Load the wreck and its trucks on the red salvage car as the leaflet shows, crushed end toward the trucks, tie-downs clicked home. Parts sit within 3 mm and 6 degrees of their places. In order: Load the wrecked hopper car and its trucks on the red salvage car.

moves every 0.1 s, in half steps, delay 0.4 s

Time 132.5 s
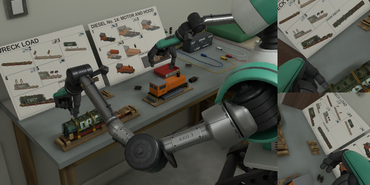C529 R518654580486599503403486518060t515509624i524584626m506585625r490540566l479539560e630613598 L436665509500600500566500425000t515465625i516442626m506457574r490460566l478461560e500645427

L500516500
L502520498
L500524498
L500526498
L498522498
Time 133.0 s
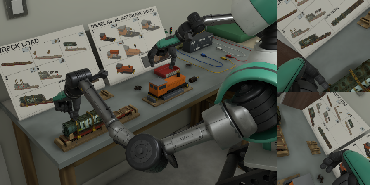C529 R518653580486599503403486518060t515509624i524584626m506585625r490540566l479539560e630613598 L435669510500600500565501424000t515464625i516442626m506457574r490460566l478461560e501646428

L498508498
L502496502t500499499
L514490512i500499499
L530486523
L545488535t500501500
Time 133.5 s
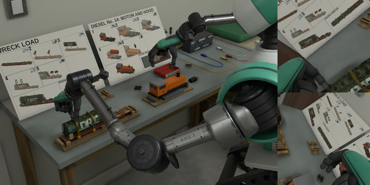C529 R518653579486599503403486518060t515509624i524584626m506585625r490540566l479539560e630613598 L436670509499600501565501424000t515465625i516443626m506457574r490460566l478461560e501647428

L550496540i500500501
L545500537
L535500528
L519500515
L507500505
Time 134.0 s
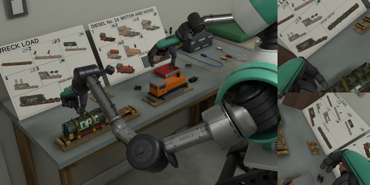C529 R518653580486599503403486518060t515509624i524584626m506585625r490540566l479539560e630613598 L443668516500600500565500424000t515464624i516442625m506457574r490460566l478461560e502648430

hold
hold
L500506500500498500500
L500512500
L500516500
L500516498
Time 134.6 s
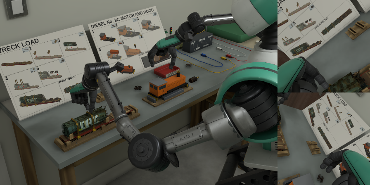C529 R518653580486599503403486518060t515509624i524584626m506585625r490540566l479539560e630613598 L448668520500600500565500424000t515464624i516442626m506457574r490460566l478461560e502649432

L502518498
L502524498t500500501
hold
hold
L497512496
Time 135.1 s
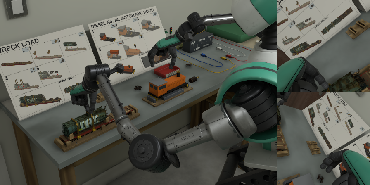C529 R518653580486599503403486518060t515509624i524584626m506585625r490540566l479539560e630613598 L448670520499600501566501424000t515464624i516442626m506457574r490460566l478461560e503650431

L497502496i499501499
L498494498
L500486498
L502484500i500499500
hold
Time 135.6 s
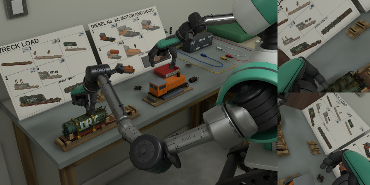C529 R518653579486599503403486518060t515509624i524584626m506585625r490540566l479539560e630613598 L448670520499600501566501425000t515464624i516442626m506457574r490460566l478461560e503650431

L500498500
hold
hold
hold
Lt500506499i499494500
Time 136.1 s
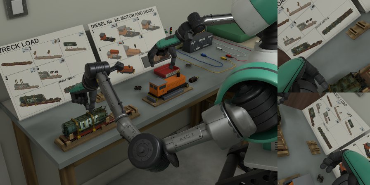C529 R518653580486599503403486518060t515509624i524584626m506585625r490540566l479539560e630613598 L448668520500600500566500425000t515464625i516442625m506457574r490460566l478461560e502649432

Lt500511499i499489500
Lt500516500i499484501
Lt500517500i500483500
hold
hold
hold
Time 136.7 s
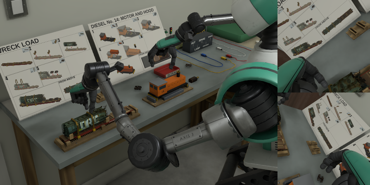C529 R518653580486599503403486518060t515509624i524584626m506585625r490540566l479539560e630613598 L448668520500600500566500425007t515469624i515437625m506457574r490460566l478461560e502649432

hold
hold
hold
hold
hold
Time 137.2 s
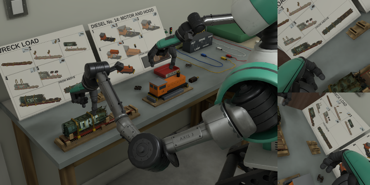C529 R518654580486599503403486518060t515509624i524584626m506585625r490540566l479539560e630613598 L448668520500600500566500425033t515486624i515420625m506457574r490460566l478461560e502649432

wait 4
L500506500
L500520500
L500534500
L500538500
L500536500
L502532502
L502524500
L500512500
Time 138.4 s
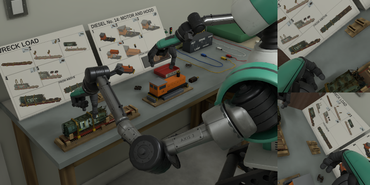C529 R518654580486599503403486518060t515509624i524584626m506585625r490540566l479539560e630613598 L448673520500600500566500424033t515486624i515420625m506457574r490460566l478461560e503650431

hold
hold
hold
Lt500494500i500505500
hold
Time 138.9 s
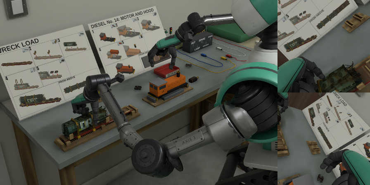C529 R518654580486599503403486518060t515509624i524584626m506585625r490540566l479539560e630613598 L448679520500600500566500425033t515486624i515420625m506457574r490460566l478461560e505653431

hold
Lt500501500i500504500
Li500504500
Li500499500
Lt500497500i500501500m500500499r500500499l501499499
Lm500500498l501499498
L500498500r500500498
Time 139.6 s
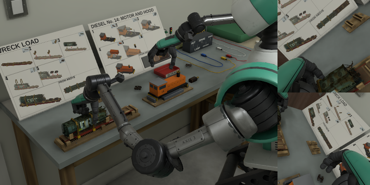C529 R518654580486599503403486518060t515509624i524584626m506585625r490540566l479539560e630613598 L448679520500600500566500425027t515483624i515426625m506457574r490460566l478461560e505653431

L500494500m500500498
L500492500l500500499
L500492500
L500494500t500497500i500502500
hold
hold
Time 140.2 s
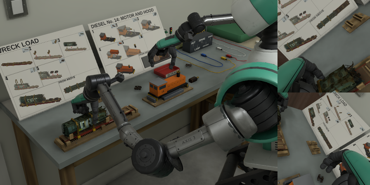C529 R518654580486599503403486518060t515509624i524584626m506585625r490540566l479539560e630613598 L448678520500600500566500425026t515483624i515426625m506457572r490460564l479460558e505653431

hold
Lt500498500
Lt500499500i500501500
Lt500501500i500499500
Lt500501500i500498500
Lt500502500i500498500
L500498500t500503500i500497500
Lt500504500i500496500
Lt500502500m500500501r500500501l500500501
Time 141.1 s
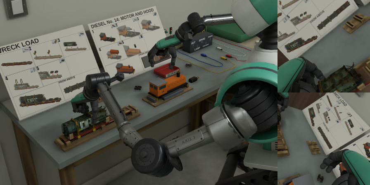C529 R518654580486599503403486518060t515509624i524584626m506585625r490540566l479539560e630613598 L448677520500600500566500425027t515483625i515425626m506457571r490460564l479460557e505652431

Lm500500502r500500502
Ll500500501
Lm500500502l500500501
hold
hold
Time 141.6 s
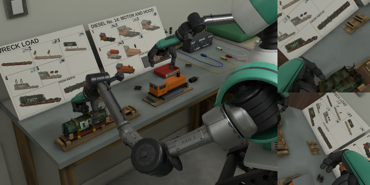C529 R518654580486599503403486518060t515509624i524584626m506585625r490540566l479539560e630613598 L448677520500600500566500425033t515487625i515420626m506457572r490460565l478460558e504652431

hold
L502498500
hold
L500494500
L500474500
L495452497
L478450479
L457464461e483472485
L443484451
L443504453500502500500
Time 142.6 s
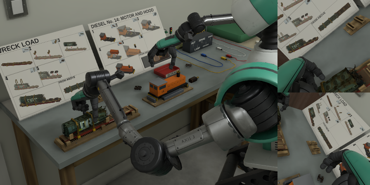C529 R518654580486599503403486518060t515509624i524584626m506585625r490540566l479539560e630613598 L448672520500600500566500425033t515487625i515420626m506457574r490460566l478460559e503651432

L464528468
L485542486500500500500
L499548496
L500542500
L500526500
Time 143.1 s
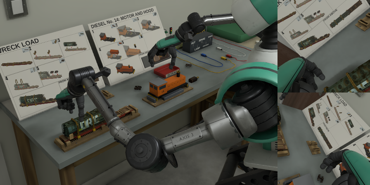C529 R518654580486599503403486518060t515509624i524584626m506585625r490540566l479539560e630613598 L436669510500600500565500424033t515487625i515420626m506457574r490460566l478460559e501646428

hold
hold
hold
Lt500495500i500505500
hold
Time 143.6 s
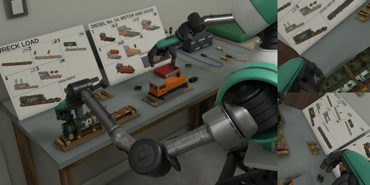C529 R518654580486599503403486518060t515509624i524584626m506585625r490540566l479539560e630613598 L435678509500600500565500424033t515487625i515420626m506457574r490460566l478460559e503649427

Lt500495500i500505500
Lt500495500i500506500
Lt500501500i500506500
Lt500498499i500502499
Lt500497499i500502499m500500499r500500499l501500499
Lm500500498
Lr500500498
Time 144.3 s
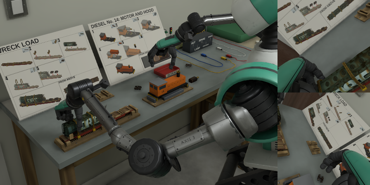C529 R518654580486599503403486518060t515509624i524584626m506585625r490540566l479539560e630613598 L436678509500600500565500424026t515483625i515427626m506457574r490460566l478460559e503649427

L500496500m500500498l500500499
L500494500
L500492500
L502492500
L502494500
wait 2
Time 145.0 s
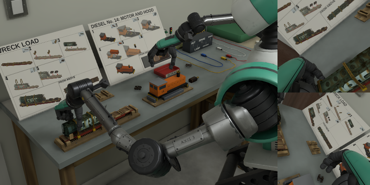C529 R518654580486599503403486518060t515509624i524584626m506585625r490540566l479539560e630613598 L435678509500600500565500424026t515482624i515426625m507457571r490460564l479460558e503649427

Ri500501500m500499500
Rt500495501i498507501m499489498
Rt500487500i495514500m499467479
Rt500482499i494517498m500462461
Rt500485498i493513497m501475457
Rt500491498m501492472
Ri498503499m501499489
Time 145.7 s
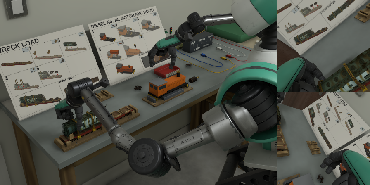C529 R518654580486599503403486518062t515506625i523589626m505577623r490540566l479539560e630613598 L436677509500600500565500424026t515482624i515426625m507457571r490460564l479460557e503649427

Rm500500496
hold
hold
hold
hold
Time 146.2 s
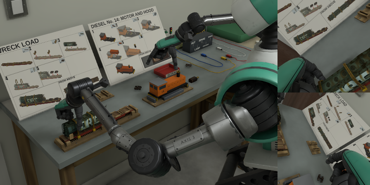C529 R518654580486599503403486518072t515488623i515606623m506544575r490540566l479539560e630613598 L436677509500600500565500424026t515482624i515426625m507457571r490460564l479460557e503649427

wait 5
R495506505500512500500t500507502i500492502 Lt500498500
R486512513498524498500t500513502i500486502 Lt500499500i500501500
R481516518498532498500t500515500i500483496 L500498500t500501500i500499500
R479514520498536498500t500511496i500487492 Lt500501500
R479510518498538498500t500509491i500489485 L500498500t500502500i500498500
R479506518498540498500t501511484i501489487 Lt500503500i500497500
R479504518498538498500t501510486i501496492 L500498500t500503500i500497500
R479502520498538498500t500506492i501497497 L500494500t500502500i500497500m500500501r500500501l500500501
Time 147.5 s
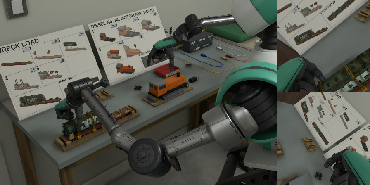C529 R515656582488599504407487534048t515502624i515588623m506544574r490540566l479539560e624614599 L436677509500600500565500424027t515483624i515425625m507457571r490460564l479460557e503649427

R479502520500538498500t500504497i500498499 L500474500m500500502r500500502
R477500520500538498500t499501500 L500450500l500500501
R477500518498538498500t500508498i501491497m500500498r500500498l500500498 L500428500m500500502l500500501
R479500520497538496500t500503499i500498500m500499500r499500500l501500500e446498495 L502422498
R479502520497538496500t501501500i500502501r500500501l500500501 L502426500
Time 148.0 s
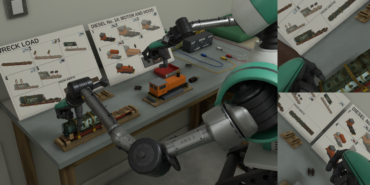C529 R509658588490599504424490565029t516516607i516576608m506544574r490540566l479539560e612616600 L436676509500600500565500424032t515487624i515421625m507457572r490460564l478460558e502648427

R477502520498538498500m500500501r500500501l500500501 L500442500
R477502518498538498500 L500466500
R479504520500538498500t500499500
R479508520500538498500 L500498500
R479512520498538498500
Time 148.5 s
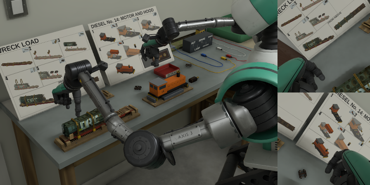C529 R504658592494600504447493585022t516521606i517572607m506543574r490540566l479539559e601617599 L436660509500600500565500424033t515487624i515421625m506457574r490460566l478460559e499643429

R477516520498538498500
R479524520498538498500
R479536520498538498500e451508476
R479550520498538498500
R481568518500534498500
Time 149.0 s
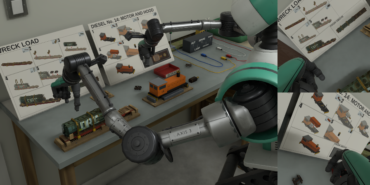C529 R499660598497600503479497598024t516519607i517574608m506544574r490540566l478539560e587618595 L436656509500600500565500424033t515487624i515421625m506457574r490460566l478460559e498641430

R484584515500528498500
R488576510500520500500
R493556507500514500500
R498530502
R500510500
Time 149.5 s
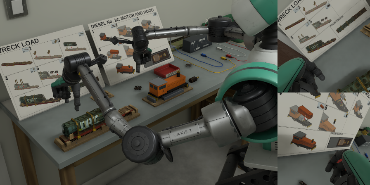C529 R493674603500600501515499599024t516519607i517574608m506544574r490540566l478539560e573624587 L436656509500600500565500424033t515487624i515421625m506457574r490460566l478460559e498641430

R500498500500500502500
hold
R500502500
R502516498500498500500
R503532493500496500500
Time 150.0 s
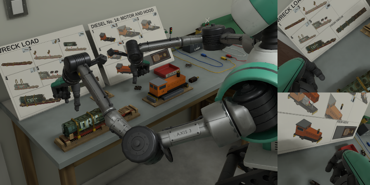C529 R491684604500600500524500597024t516519607i517574608m506544574r490540566l478539560e570628584 L436656509500600500565500424033t515487624i515421625m506457574r490460566l478460559e498641430

R503538493500496500500
R503536495500496500500e500508498
R502530498
R502526498
R500516498
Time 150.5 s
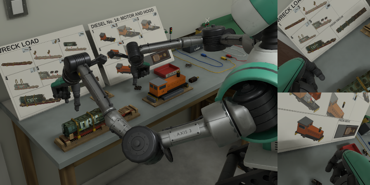C529 R492687604500600500523500597024t516519607i517574608m506544574r490540566l478539560e571629584 L436656509500600500565500424033t515487624i515421625m506457574r490460566l478460559e498641430

R500506500
hold
hold
hold
hold
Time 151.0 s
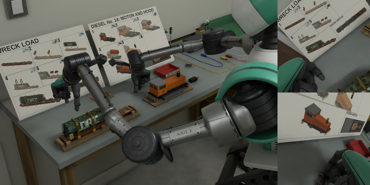C529 R492695603500600500521500598024t516519607i517574608m506544574r490540566l478539560e571632583 L436656509500600500565500424033t515487624i515421625m506457574r490460566l478460559e498641430

R500498498
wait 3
Rt500504500i500495500
hold
Ri500495500
Ri501495500
Rt501503500i501495500
Ri501495500
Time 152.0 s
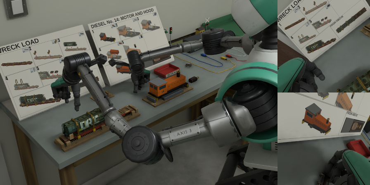C529 R492695603500600500521500598021t516521607i517572608m506544574r490540566l478539560e570632583 L436656509500600500565500424033t515487624i515421625m506457574r490460566l478460559e498641430

Rt500503500i500495500
Rt500500499i500499499
Rt500502498i500497498m500500498r500500498l501500499
Rt500505498i501495497m500500497r500500497l501500497
R500490500m500500497r500500497
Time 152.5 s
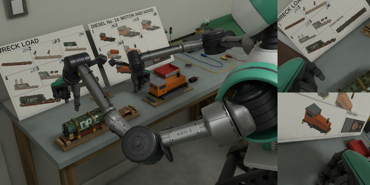C529 R492695603500600500521500598014t517525607i518565608m506544574r490540566l478539560e570632583 L436656509500600500565500424033t515487624i515421625m506457574r490460566l478460559e498641430

R500472500t500506498i501493497m500500497r500500497l501500497
R498454486500494500500m500500497r500500497
R493444459500482500500m500500497r500500497l500500498
R487444435500470500500m500500497r500500497l500500498
R484450422500464498500e499478506
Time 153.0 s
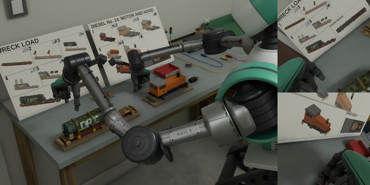C529 R492693603500600500521500598013t517526607i518565608m506544571r490540563l479539556e571631584 L436656509500600500565500424033t515487624i515421625m506457574r490460566l478460559e498641430

R481462414500462498500m500500497r500501497l500501498e494482501
R481474412498460500500e491490497
R481484412498460500500m500500497l500501498e491496493
R481494412500460500500e488498490
R481502412500460500500m500501498r499501499l500501499
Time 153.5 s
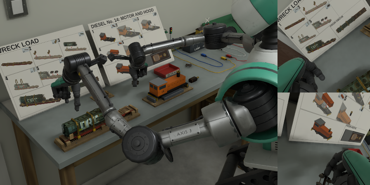C529 R489681589500600501499499600013t517526607i517565608m506544567r490540559l479539554e572627586 L436656509500600500565500424033t515487624i515421625m506457574r490460566l478460559e498641430

R483506412498460498500
R483510412498460500500
R481514414500460500500r500502499
R482518422500464500500e481504483
R486516433498468500500e483502485
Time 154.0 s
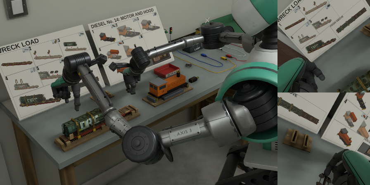C529 R484678566500600500464499593013t517526607i517565608m506544563r490541557l478541551e568626583 L436656509500600500565500424033t515487624i515421625m506457574r490460566l478460559e498641430

R490510455498478500500
R496504478
hold
hold
hold
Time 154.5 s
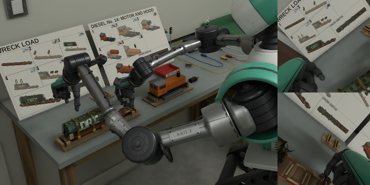C529 R479682546500600500435500576013t517526607i517565608m506545563r490543556l478541551e563627578 L436656509500600500565500424033t515487624i515421625m506457574r490460566l478460559e498641430

R499512506500502502500
R498524513500504502500
R498522511
R499508504500502500500
hold
hold
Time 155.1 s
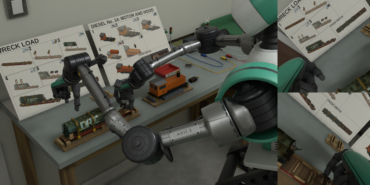C529 R479683545500600500435500576013t517526607i517565608m506545563r490543556l478541551e563628578 L436656509500600500565500424033t515487624i515421625m506457574r490460566l478460559e498641430

R502502498
R502508498
R502508498
hold
hold
R500502500502500500500t500503499i501496499
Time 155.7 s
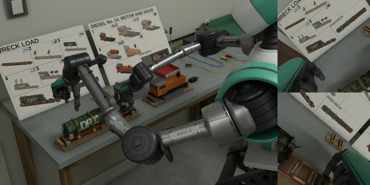C529 R479687547500600500436500577013t517526607i517565608m506545563r490543556l478541551e563630578 L436656509500600500565500424033t515487624i515421625m506457574r490460566l478460559e498641430

Rt500499500i500499500
Ri500501500
Rt500498500i500502500
Rt500497500i500503500
Rt499496500i499504500
Rt498492501i498509500m500499504r500498504l500500502
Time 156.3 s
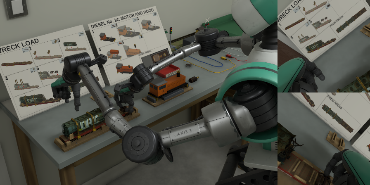C529 R479687546499600501436499577014t517526607i518565608m506545563r490543556l478541551e563630578 L436656509500600500565500424033t515487624i515421625m506457574r490460566l478460559e498641430

Rt498492501i499506500m500499506r500499503l500499503
Rt499495500m500500506r500498507l501498506
Rt501501499m500500506r500500504
Rm500500505r500500504l500500503
R500496500m500500504r500500502l500500502
